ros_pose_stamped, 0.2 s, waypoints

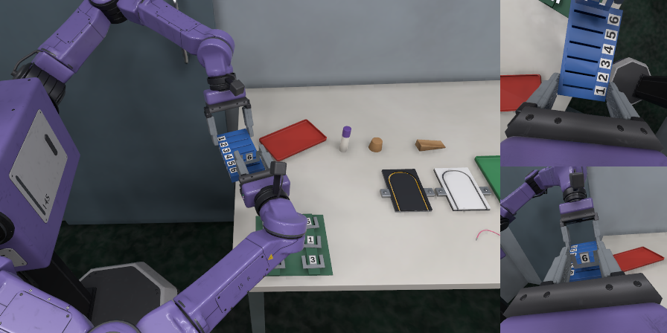R 562 -3 184, -17 98 1, 98 17 0, 47. L 532 118 143, 7 -40 -91, -98 -18 0, 82. Camera 511 -571 746, 6 69 -72, 99 -13 -4
right_pose: {position: {x: 0.5624, y: -0.0031, z: 0.1842}, orientation: {x: -0.453, y: -0.540, z: -0.456, w: 0.544}}
right_gripper: {position: 0.0468}
left_pose: {position: {x: 0.5316, y: 0.1184, z: 0.1433}, orientation: {x: 0.752, y: -0.626, z: 0.158, w: 0.133}}
left_gripper: {position: 0.0815}

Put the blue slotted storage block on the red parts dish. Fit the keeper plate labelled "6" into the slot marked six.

right_pose: {position: {x: 0.5626, y: -0.0006, z: 0.1745}, orientation: {x: -0.452, y: -0.541, z: -0.454, w: 0.545}}
right_gripper: {position: 0.0368}
left_pose: {position: {x: 0.5314, y: 0.1184, z: 0.1442}, orientation: {x: 0.752, y: -0.626, z: 0.160, w: 0.134}}
left_gripper: {position: 0.0715}
